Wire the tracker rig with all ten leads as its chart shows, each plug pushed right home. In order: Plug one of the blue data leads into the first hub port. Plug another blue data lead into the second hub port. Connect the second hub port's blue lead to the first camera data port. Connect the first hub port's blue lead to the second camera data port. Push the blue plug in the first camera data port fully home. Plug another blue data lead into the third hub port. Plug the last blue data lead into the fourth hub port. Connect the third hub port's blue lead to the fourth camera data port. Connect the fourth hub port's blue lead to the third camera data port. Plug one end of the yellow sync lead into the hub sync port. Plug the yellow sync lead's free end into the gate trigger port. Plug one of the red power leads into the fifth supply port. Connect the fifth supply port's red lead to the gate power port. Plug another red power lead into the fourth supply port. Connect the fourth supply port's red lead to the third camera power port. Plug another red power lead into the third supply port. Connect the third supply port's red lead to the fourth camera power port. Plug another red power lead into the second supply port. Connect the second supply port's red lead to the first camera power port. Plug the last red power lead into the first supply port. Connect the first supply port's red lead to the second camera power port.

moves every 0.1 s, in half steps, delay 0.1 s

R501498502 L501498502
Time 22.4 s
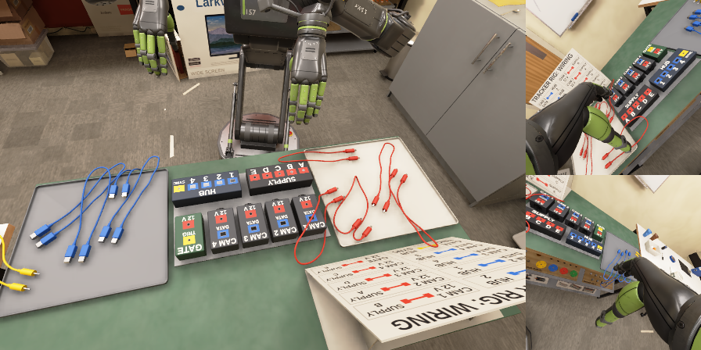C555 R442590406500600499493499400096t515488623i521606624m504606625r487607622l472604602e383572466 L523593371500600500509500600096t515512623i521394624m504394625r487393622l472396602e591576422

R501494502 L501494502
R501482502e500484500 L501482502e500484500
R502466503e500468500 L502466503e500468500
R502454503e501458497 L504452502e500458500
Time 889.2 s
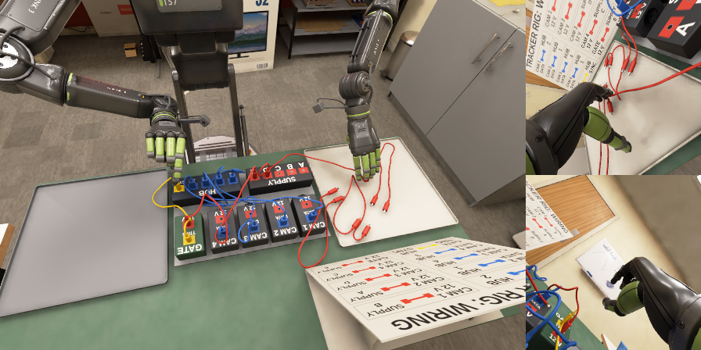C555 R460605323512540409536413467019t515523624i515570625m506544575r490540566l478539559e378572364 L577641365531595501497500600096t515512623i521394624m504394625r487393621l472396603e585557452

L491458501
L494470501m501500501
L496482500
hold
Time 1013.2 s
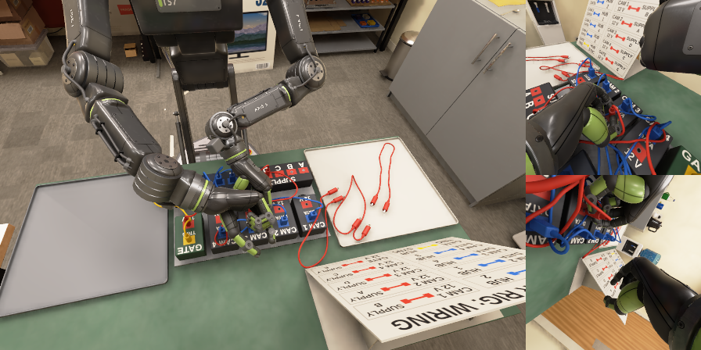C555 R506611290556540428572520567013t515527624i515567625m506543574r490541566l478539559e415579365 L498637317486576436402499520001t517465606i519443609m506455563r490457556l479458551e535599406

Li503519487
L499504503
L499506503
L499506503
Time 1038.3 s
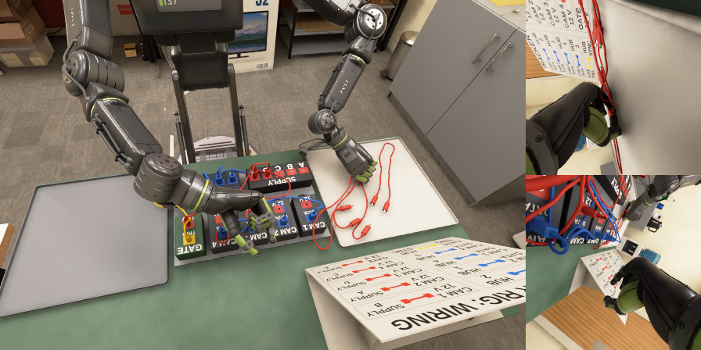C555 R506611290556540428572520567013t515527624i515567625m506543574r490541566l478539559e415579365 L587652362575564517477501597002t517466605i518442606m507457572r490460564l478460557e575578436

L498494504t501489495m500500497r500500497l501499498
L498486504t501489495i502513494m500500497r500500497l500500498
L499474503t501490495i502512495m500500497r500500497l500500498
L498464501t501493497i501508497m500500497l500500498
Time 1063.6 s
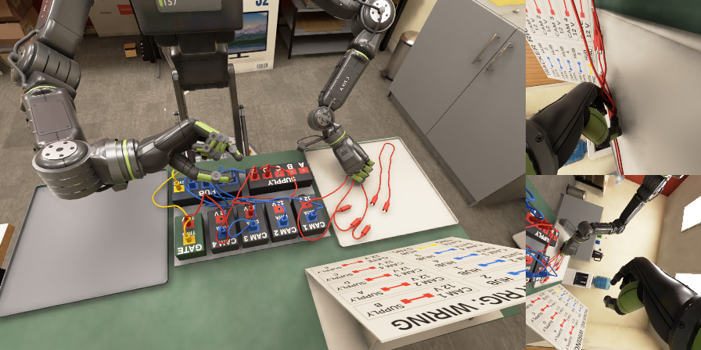C555 R491581313592531475532479592013t515527624i515567625m506543574r490541566l478539559e397574361 L585652362576564511485501599002t517467606i518442608m506456573r491460565l479461559e577571432

Lm500500497r500500497
Lm500500497r500500497l501499497
Lm500500497
Lm500500497r499500497
Lm500500497r499500497l500500498
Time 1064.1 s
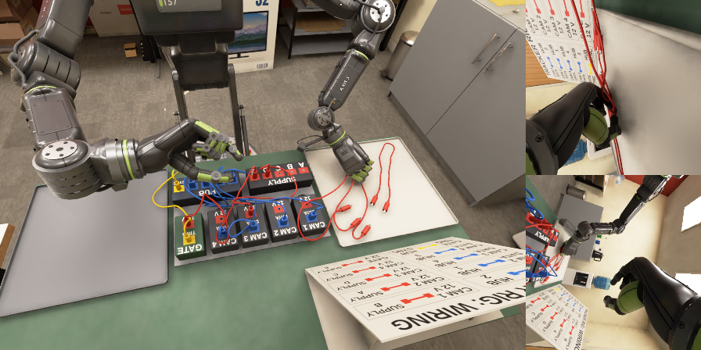C555 R491581313592531475532479592013t515527624i515567625m506543574r490541566l478539559e397574361 L585652362576564511485501599002t517466606i518442608m506456568r491460561l479460555e577571432

hold
Lt501495498m500500497r500499497l500500498
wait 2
Lt501493497i501508497m500499499r500498499l500499499
L499498503t501492496i502509496m500499499
L499496503t501491496m500499499
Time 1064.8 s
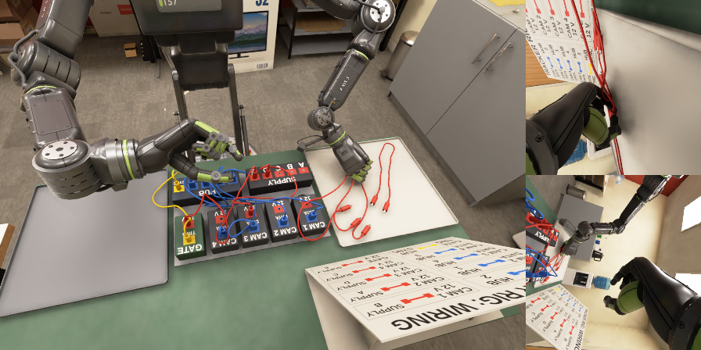C555 R491581313592531475532479592013t515527624i515567625m506543574r490541566l478539559e397574361 L585652362576564511485501599002t517466606i518443608m506456564r490458557l479460552e577571432

L499494503i502509495r499499499l500499499
L498486504
L498476501t501493497i500507497
L498468501t501496498i500505498
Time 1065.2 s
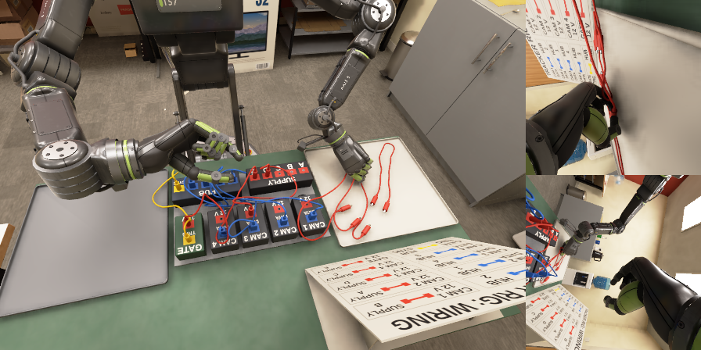C555 R491581313592531475532479592013t515527624i515567625m506543574r490541566l478539559e397574361 L585650363576564511485500599002t517466607i519443608m506455563r490457556l478458551e578570433

L498464501l500500501
L498470501m500500501r500500501
L498478501l501500501e502486496
L498488501e501488494
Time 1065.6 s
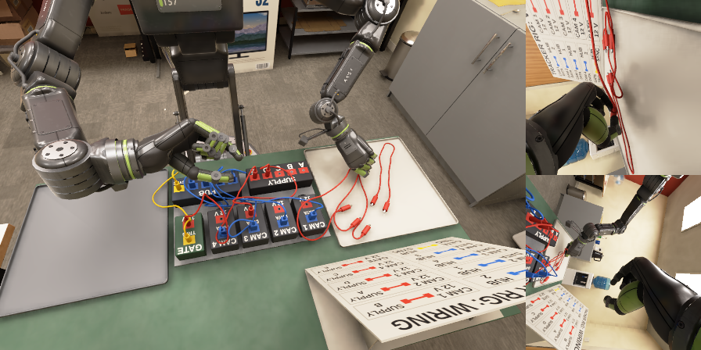C555 R491581313592531475532479592013t515527624i515567625m506543574r490541566l478539559e397574361 L585644362576564511485500599002t517466607i518443608m506455563r489457556l478458551e579568434

L498494501e500496496
Le499502498
hold
hold
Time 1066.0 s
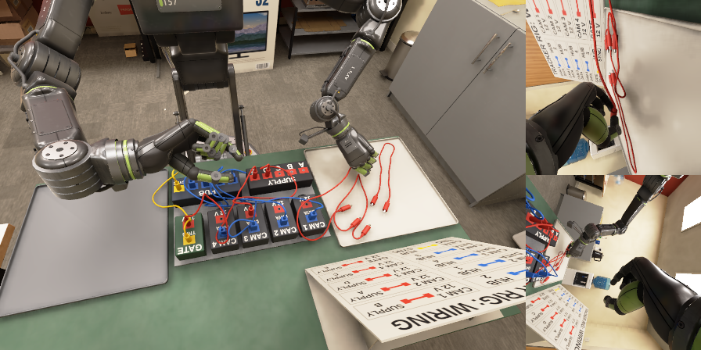C555 R491581313592531475532479592013t515527624i515567625m506543574r490541566l478539559e397574361 L585643362576564511485500599002t517466607i518443608m506455564r490457557l478458552e579566434

L493482493500498504500
L488466481499494510500
L481442465496490517500
L474424455495488522500
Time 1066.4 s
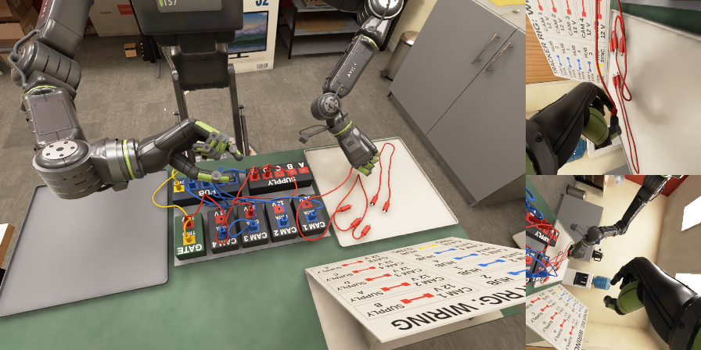C555 R491581313592531475532479592013t515527624i515567625m506543574r490541566l478539559e397574361 L584639360572568513482500598002t517466607i518443608m506455564r490457557l478458552e579565433

L470414448494488525500
L470414448492486526500
L469424453490484525500
R500498504 L466438460490484525500e491476470
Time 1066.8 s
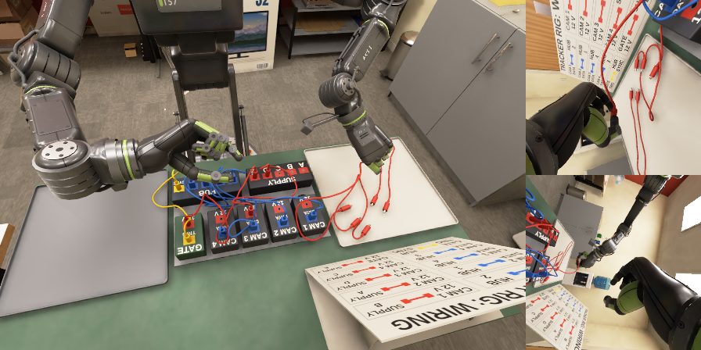C555 R491581313592531475532479592013t515527624i515567625m506543574r490541566l478539559e397574361 L576620347554583516471501596002t517466607i518443608m506455564r490457557l478458552e579558428

R510502508 L464460468489484528500e491482475
R525506513 L459478476487484529500e492500484
R546510521 L458492481486484527500e493510488
R563516529 L458496486486484527500e493508488
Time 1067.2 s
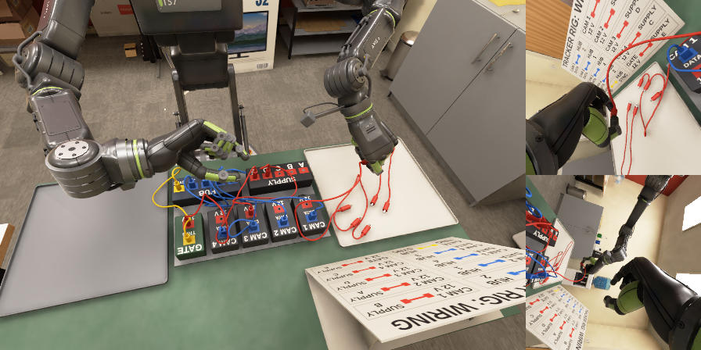C555 R495582315592531475532478592013t515527624i515567625m506543574r490541566l478539559e398574361 L568615341536592514460502592002t517466607i518443608m506455564r490457557l478458552e578557425

R574520532 L458496486485484528500e494508490
R577520533 L458496486482482528500e495508491
R578520534 L454496491481482526500
R578520534 L451496500483482525500
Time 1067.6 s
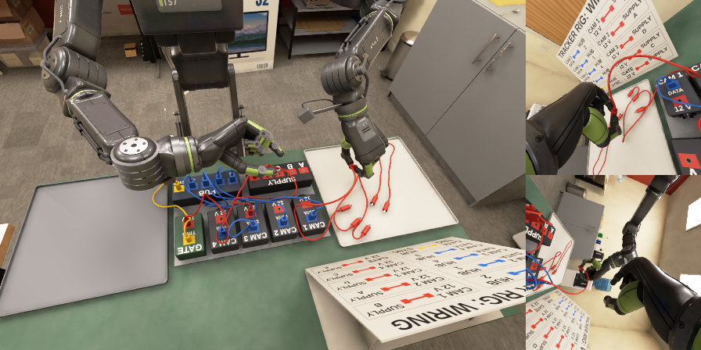C555 R514588322592531475532478592013t515527624i515567625m506543574r490541566l478539559e411577364 L557615337512599503446504584002t517466607i518443608m506455564r490457557l478458552e577559424

R574518532 L447496509481482523500
R567516529e558490511 L445498518480480522500
R550512523e544482506 L443498521480480522500
R530506514e530484503 L441498522480480522500
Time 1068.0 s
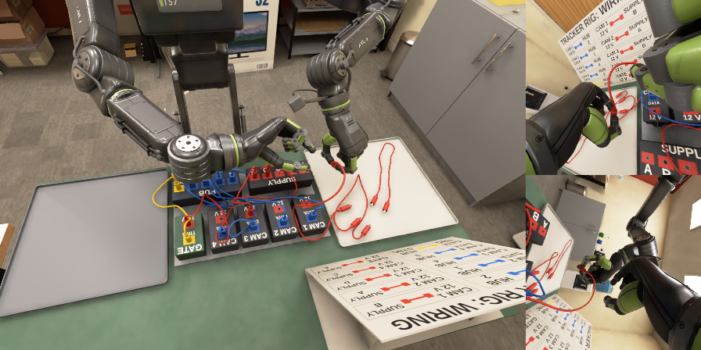C555 R529592328592531476532478592013t515527624i515567625m506543574r490541566l478539559e423576366 L545615339495599489434505575002t517466607i518443608m506455564r490457557l478458552e577562425

R511502507 L440498521478480521500
L441500522478480521500
L441500522477480519500
L441500522477480516500
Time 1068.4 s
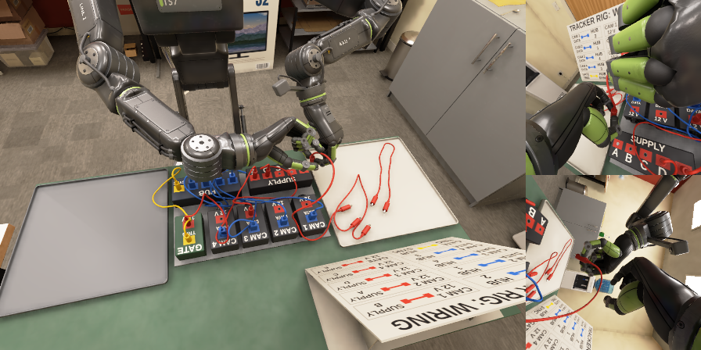C555 R531592329592531475532479592013t515527624i515567625m506543574r490541566l478539559e424575366 L533615343484595473424505564002t517466607i518443608m506455564r490457557l478458552e576565426

L444508523477480516500
L450516522477482516500e484532493
R498496504 L464532518480484513500
L474548516481484512500
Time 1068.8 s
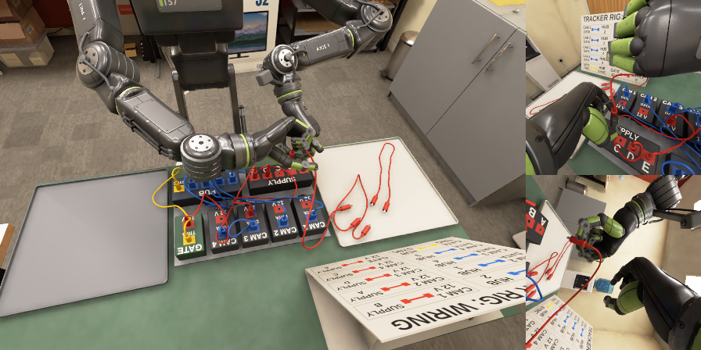C555 R531592329592531475532479592013t515527624i515567625m506543574r490541566l478539559e424575366 L522617346478586455415505552002t517466607i518443608m506455564r490457557l478458552e573573425

L482558516482486509500
L487558513484488508500
L490546511487490506500
L491528508490494504500
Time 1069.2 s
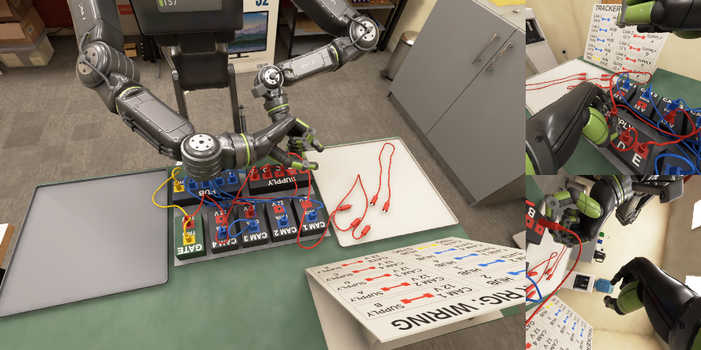C555 R531592329592531475532479592013t515527624i515567625m506543574r490541566l478539559e424575366 L518631349478578441409505541002t517466607i518443608m506455564r490457557l478458552e569585428

L496512505494496501500
hold
hold
hold
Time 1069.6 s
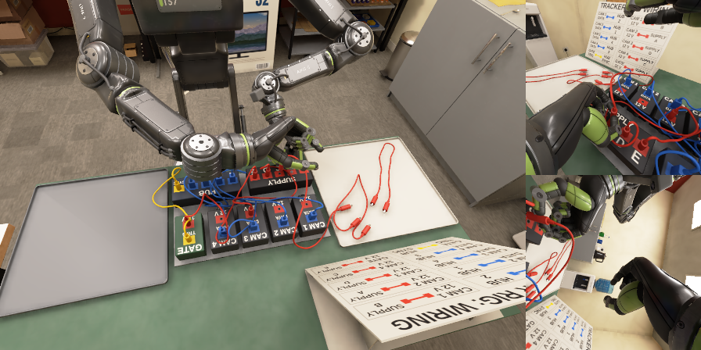C555 R531592329592531475532479592013t515527624i515567625m506543574r490541566l478539559e424575366 L518632349478576439408506539002t517466607i518443608m506455564r490457557l478458552e568586429

hold
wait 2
L498498501
L497502502502500499500e500494493
L497506502
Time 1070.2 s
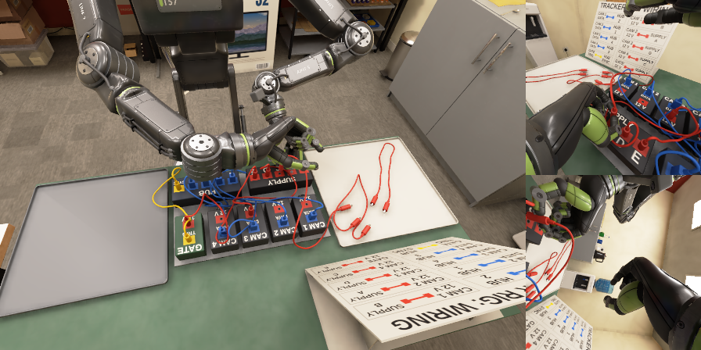C555 R531592329592531475532479592013t515527624i515567625m506543574r490541566l478539559e424575366 L518633349479577439408505539002t517466607i518443608m506455564r490457557l478458552e568586428

R497498502 L497506502502500499500
L497508502503500498500
L497508502
L498506504
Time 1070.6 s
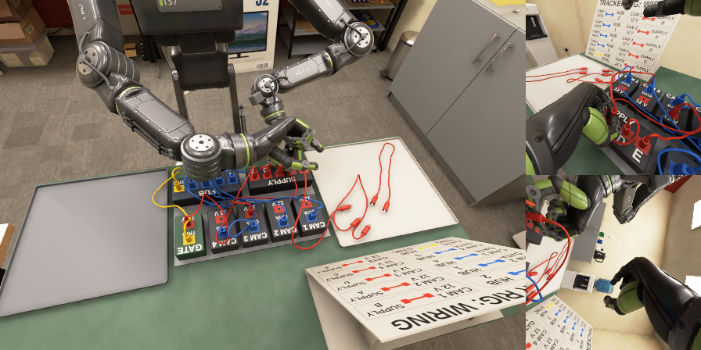C555 R531592329592531475532479592013t515527624i515567625m506543574r490541566l478539559e424575366 L518635349479578441408506539002t517466607i518443608m506455564r490457557l478458552e568586428

L498502504502500499500
hold
hold
L498498501
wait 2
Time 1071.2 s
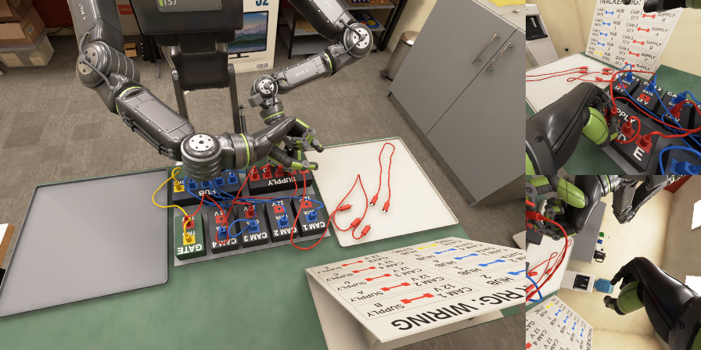C555 R531592329592531475532479592013t515527624i515567625m506543574r490541566l478539559e424575366 L518636350480578441408506539002t517466607i518443608m506455564r490457557l478458552e567587428

L498498501
L498500501
L499502503499500498500
L499504503
L497504502
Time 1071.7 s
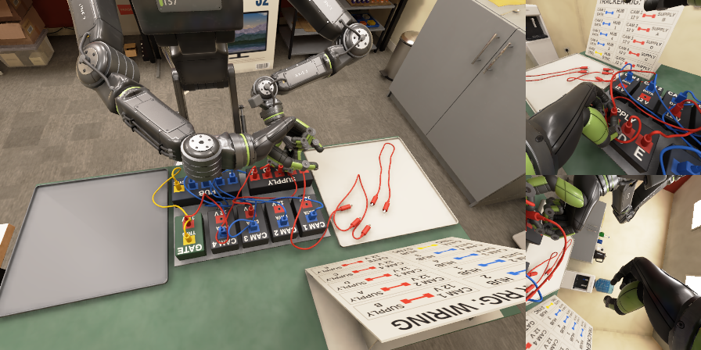C555 R531592329592531475532479592013t515527624i515567625m506543574r490541566l478539559e424575366 L518636350480578441408506539002t517466607i518443608m506455564r490457557l478458552e567587428

L497502502
hold
hold
L499502503
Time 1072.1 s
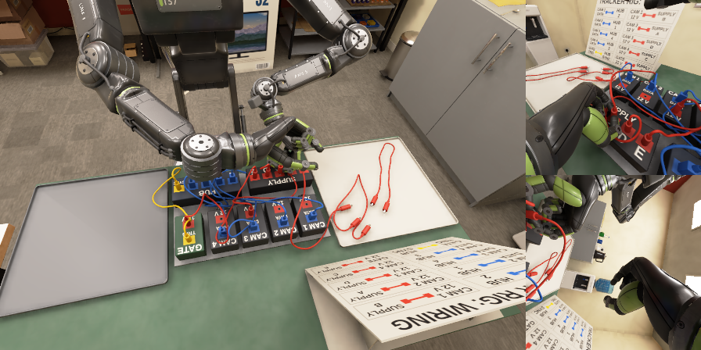C555 R531592329592531475532479592013t515527624i515567625m506543574r490541566l478539559e424575366 L518637350480578441408506539002t518466607i518443608m506455564r490457557l478458552e567587428

Lt500493497i501507496m500500501
L499502503t501490495i502510494
L498504501t501487494i503512493m500500499
Lt501486493i503513492r500500499
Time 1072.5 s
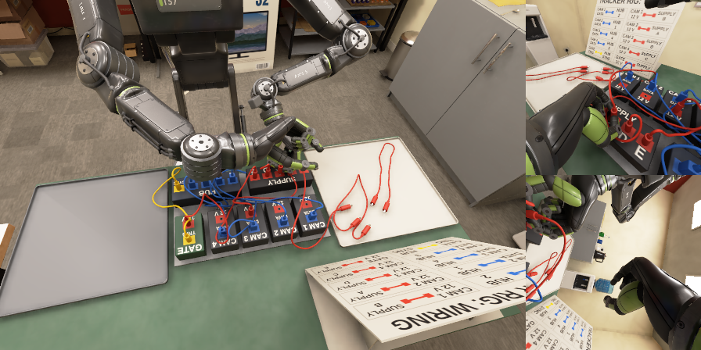C555 R531592329592531475532479592013t515527624i515567625m506543574r490541566l478539559e424575366 L518637350480578441408506540002t518466606i518443608m506455565r490457557l478458552e567587428

L499504503t501484492i503515491l500500499
Lt501484491
Lr500499499
Li503515490
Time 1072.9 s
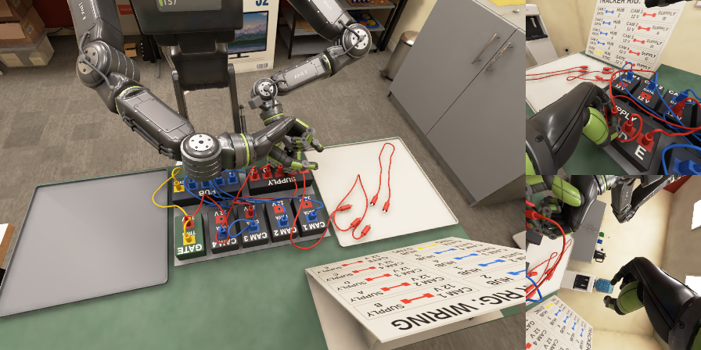C555 R531592329592531475532479592013t515527624i515567625m506543574r490541566l478539559e424575366 L518638350480578441408506540002t518466607i519443608m506455563r490457556l478458551e567587428

hold
hold
hold
hold
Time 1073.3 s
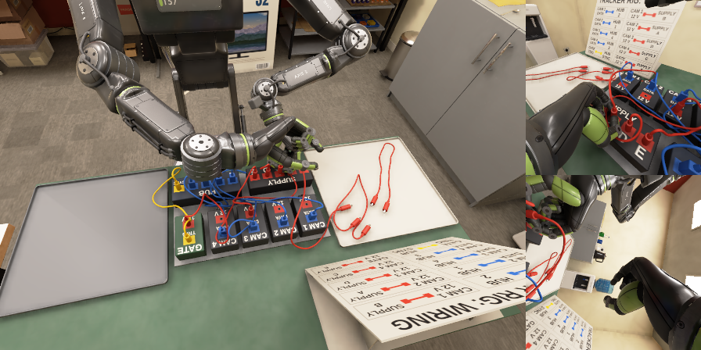C555 R531592329592531475532479592013t515527624i515567625m506543574r490541566l478539559e424575366 L518638350480578441408506540002t518466607i518443608m506455563r490457556l478458551e567587428

hold
L498504501t502478487i504520486
L498506501t503477486i505521485
L498508501
Lt503477485
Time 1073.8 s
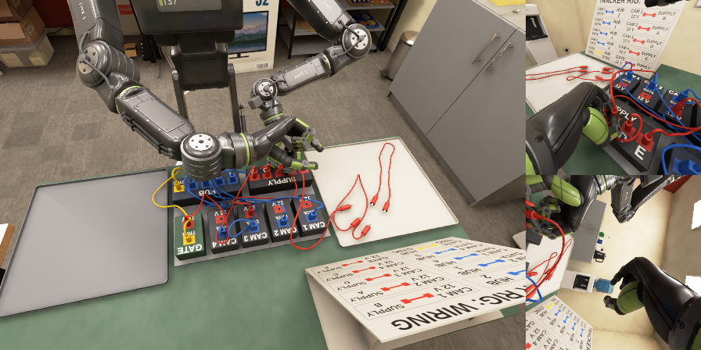C555 R531592329592531475532479592013t515527624i515567625m506543574r490541566l478539559e424575366 L518638350480578441408506539002t518466607i519443608m506455563r490457556l478458551e567587428

hold
hold
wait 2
L501508502t503473482i506524481
Lt503472481i506525480
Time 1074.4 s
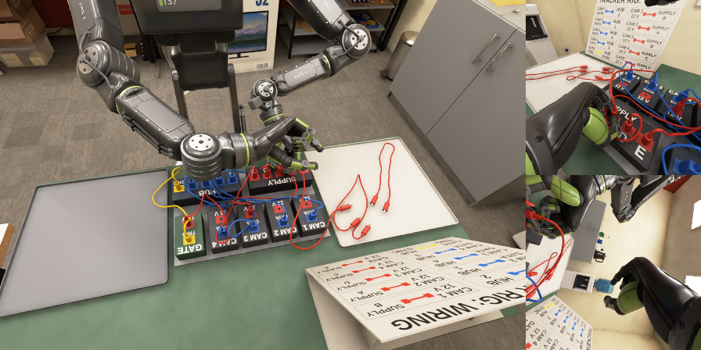C555 R531592329592531475532479592013t515527624i515567625m506543574r490541566l478539559e424575366 L518638350480578441408506540002t518466607i519443608m506455563r490457556l478458551e567588428

L501510502t503472480i506525479
L501512502
L501514502
hold
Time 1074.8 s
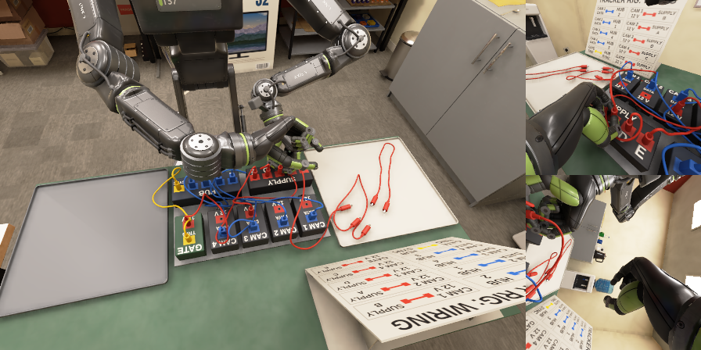C555 R531592329592531475532479592013t515527624i515567625m506543574r490541566l478539559e425575366 L518638350480578440408506540002t518466607i519443608m506455563r490457556l478458551e567588428

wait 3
L501514502
L502516503
L502518503
L501516502
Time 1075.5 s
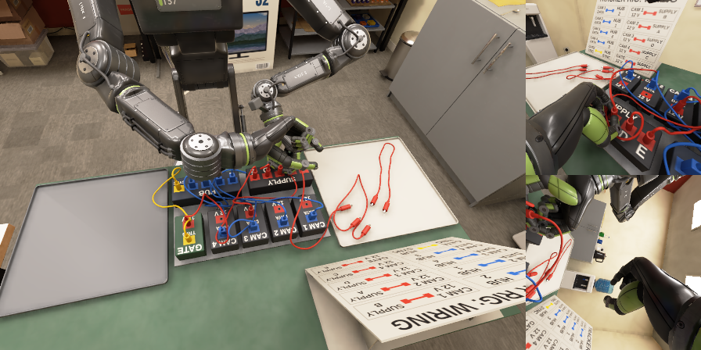C555 R531592329592531475532479592013t515527624i515567625m506543574r490541566l478539559e425575366 L518639350480578441408506540002t518466607i519443608m506455563r490457556l478458551e567588428

L501512502501498497500
hold
hold
L501502502500500500500
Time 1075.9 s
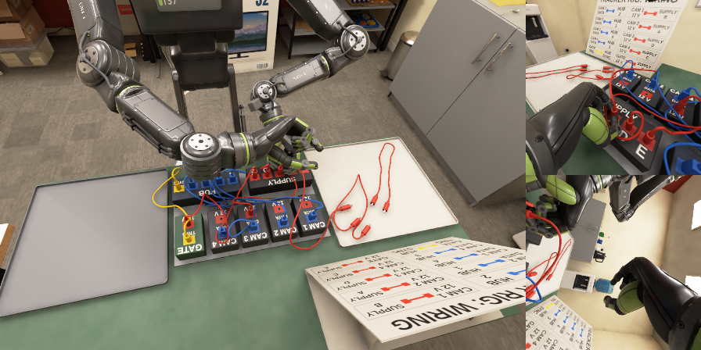C555 R531592329592531475532479592013t515527624i515567625m506543574r490541566l478539559e425575366 L518639350480578440408507539002t518466606i519443608m506455563r490457556l478458551e566589428

L498492501
L498490501
L498490501
hold
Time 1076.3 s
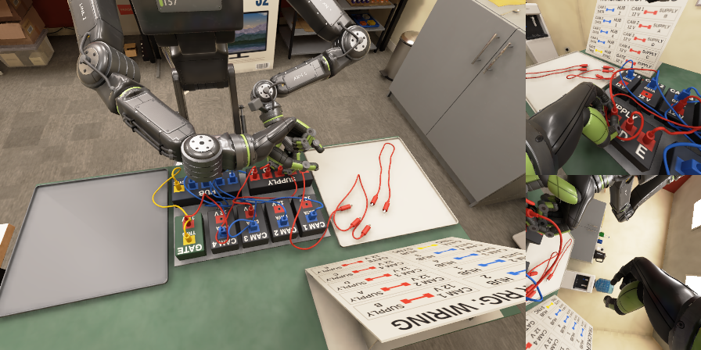C555 R531592329592531475532479592013t515527624i515567625m506543574r490541566l478539559e424575366 L518639350480578441408506539001t518465607i518443609m506455563r490457556l478458551e567588428

hold
L500496500t503478485i505521484
L500498500t501492496i502508496
L501496506t500501500i500499500
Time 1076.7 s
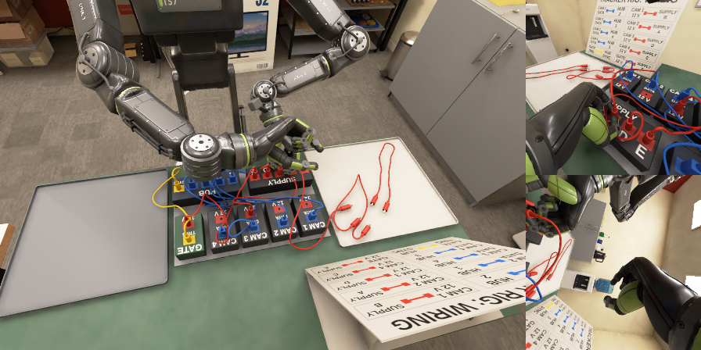C555 R531592329592531475532479592013t515527624i515567625m506543574r490541566l478539559e424575366 L518639350480578440408507539001t517465607i518443609m506455563r490457556l478458551e566589429

L505492511t500503500i499497500
L508486521t500505500i499494500e515486509
L510480527t500509500i499491499m500501505r500502504l500502504e518482514
L511468529t500505499i499494499m500502507r500501503l500501503e520480518
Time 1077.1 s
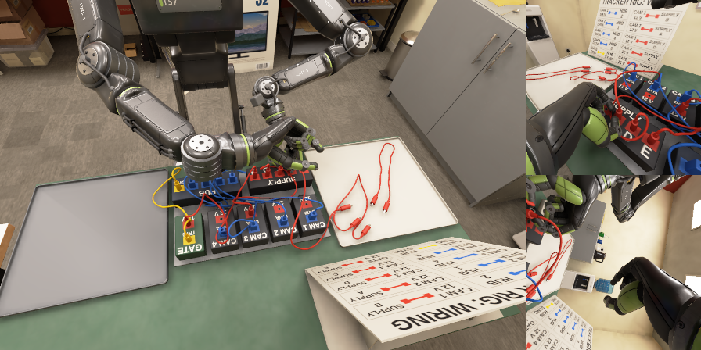C555 R531592329592531475532479592013t515527624i515567625m506543574r490541566l478539559e424575366 L520636354480578440408507539009t517471607i518437609m506456564r490457556l478459551e569586431

L511454529t500501499m500502508r500502507l501502506e522476517
L509442525m500500506r500501504l501500503e523472514
L505438520m500499504r500500504l500500503e521470511
L504448514r500500502l500500502
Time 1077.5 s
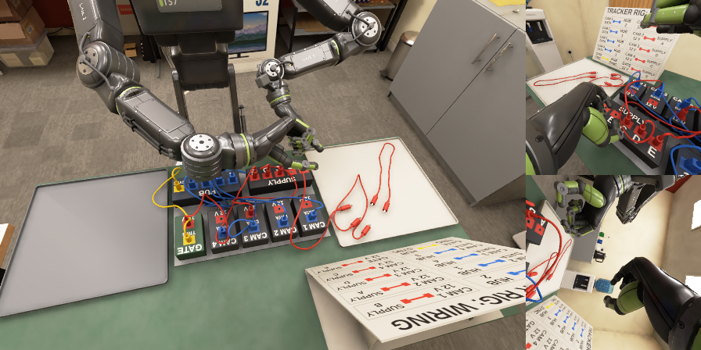C555 R531592329592531475532479592013t515527624i515567625m506543574r490541566l478539559e424575366 L522627358480578440408507539011t517472606i517434608m506457572r490459562l478460557e573582434

L504466510r500500502
L500482504m500500501r500500502
Lr500500502l501500501
Lr500501501
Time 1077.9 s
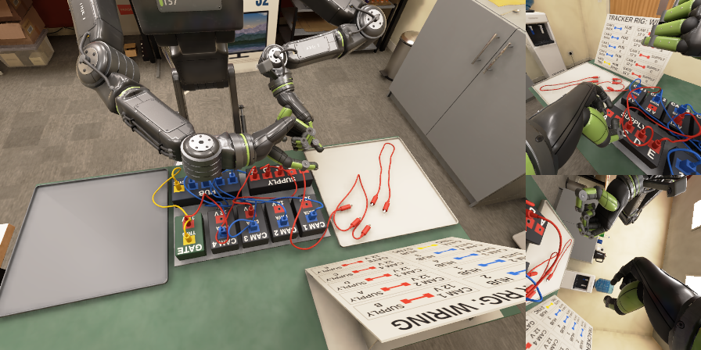C555 R531592329592531475532479592013t515527624i515567625m506543574r490541566l478539559e424575366 L523621360480578440408507539011t517472606i517434608m506457574r490459565l478460558e575578435

Lr500501501
R494496501 L498498501i500501500
R485492498 L510498496503504498500t500495498i501506497m500500499r500500499
R467486492e474494488 L524500492508510497500t500499500i500501500m499500500r500500501
R444476485e452494483 L543502485513520494500t501492497i501507497m500500499r500500499l500500499
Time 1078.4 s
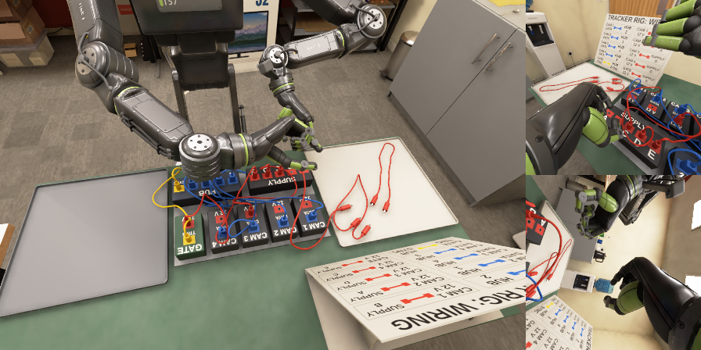C555 R530592329592531475532479592013t515527624i515567625m506543574r490541566l478539559e423575366 L524621360480578441409507540010t517471606i518436607m506457574r490460566l479460559e576578436

R425468478e437494482 L558504480518526491500t500501501i500499501m500500501r500500501l500500501
R414468478e431494484 L563504477521528489500t501496499i501505498m500500499r500500498l500500499
R407474480e430496489 L565504476520528487500t500503502i500497502m500500501r500500501l500500501
R405482483e432508497 L563508473519528488500
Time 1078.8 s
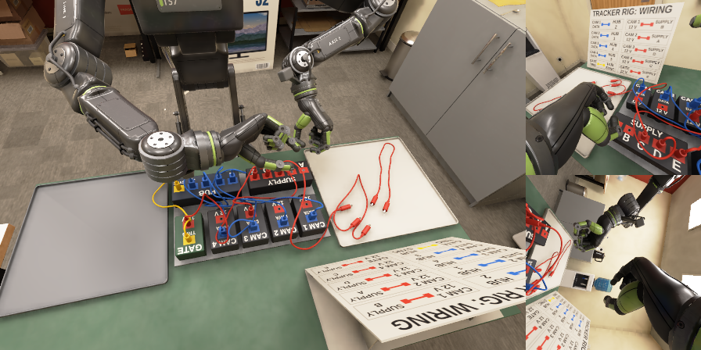C555 R515587324592531475532479592013t515527624i515567625m506543574r490541566l478539559e409574362 L536622356476586456418506556005t518467605i518439607m506457574r490460566l479461559e581567443

R404488486e440520506 L558512469518528487500r500500501
R403492487 L552514463517528485500i499499500
R402494486 L547514459517530485500
R402494486 L544518457517530482500
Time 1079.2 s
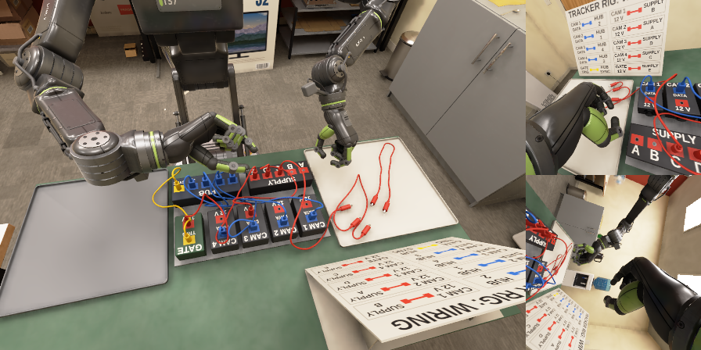C555 R495584320592531475533479592013t515527624i515567625m506543574r490541566l478539559e394577363 L549626349477594473432504573007t518469606i518437608m506457574r490460566l479461560e583562444

R403492487 L542518458516528481500
R403494487 L543518459513528480500
R404494489 L543520459512528481500
R406494488 L541520460512528481500
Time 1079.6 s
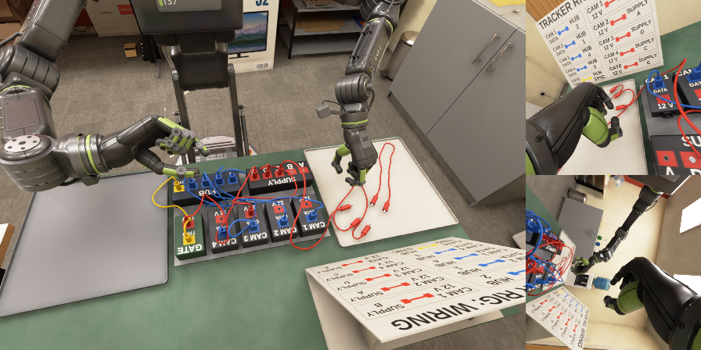C555 R471583316592531475533479592013t515527624i515567625m506543574r490541566l478539559e378578366 L561631339487599491453502588007t518469606i518437608m506457574r490460566l479461560e580562434

R411494489 L539518464511526479500
R432494493e484504505 L530512472507520484500
R457496496 L517506482504514491500e489496471
R481498500 L509502492501508494500
